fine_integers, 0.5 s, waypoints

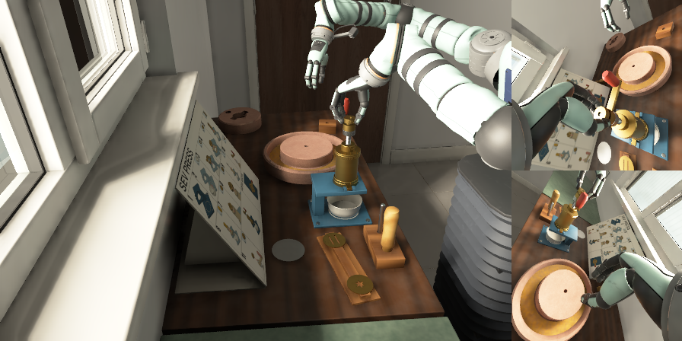R 553 -291 251, 0 0 -100, 57 82 0, 35, tips 13 16 105, 17 63 106, 3 63 105. L 526 1 266, -1 1 -100, -78 63 1, 19, tips 14 -23 104, 18 -55 105, 4 -54 105. Base. Camera 745 856 661, 0 -86 -52, -100 3 -5
55327,-29149,25082,-9411,-29954,-46,3455,1268,1567,10461,1748,6313,10576,349,6252,10540,52597,54,26555,-13477,28371,223,1891,1422,-2315,10430,1828,-5544,10511,365,-5389,10517,0,0,0

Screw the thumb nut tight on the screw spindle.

55301,-29162,25075,-9408,-29956,-29,3456,1289,1534,10421,1748,6389,10541,350,6293,10507,52682,87,26518,3064,31314,96,447,1199,-3760,10045,1760,-4553,10238,335,-4762,10296,-2,5,2
